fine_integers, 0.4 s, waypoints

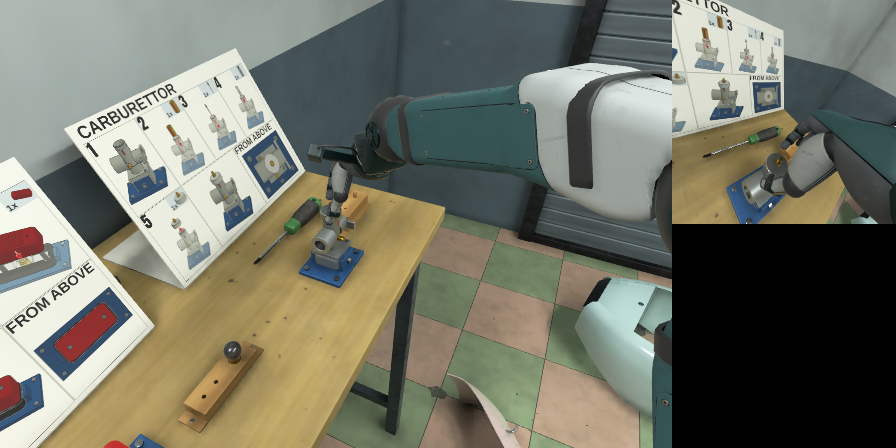R 641 130 128, 11 31 -95, 98 -22 4, 31, tips 17 15 125, 15 79 126, 6 43 66. Base. Camera 50 264 549, 77 -19 -60, -24 -97 -1
64099,12957,12843,-22843,-18481,-4158,3060,1732,1519,12461,1513,7867,12585,607,4290,6643,0,0,0

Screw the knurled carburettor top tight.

61273,12362,18136,-22024,-20798,-2522,4060,1577,839,12448,1514,8484,12569,606,4391,7372,5,0,8
